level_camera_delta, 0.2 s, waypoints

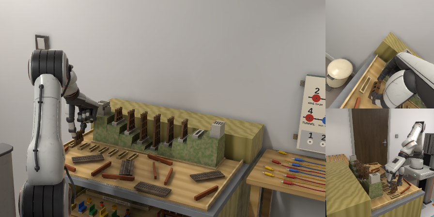R -322 657 1725, 0 100 0, 37 0 93, 22, tips 21 36 176, 21 96 178, 9 63 91, -14 59 81, -31 59 73. Base. Camera 1597, 1 30 95, 100 -3 0

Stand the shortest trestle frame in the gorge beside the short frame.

R516496494500501500486t501518496i503482495m500501498r500501499l500500499 B500500500
